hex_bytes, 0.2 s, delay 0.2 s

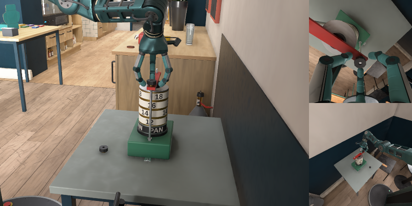R 3 283 936, 1 100 0, 1 0 -100, 47, tips 0 -32 152, 27 16 153, -28 16 152. Base. Camera 561, 1 36 93, 100 -4 0

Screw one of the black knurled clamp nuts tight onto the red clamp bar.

800800800800800800AE5800800800800800800800800800800800800
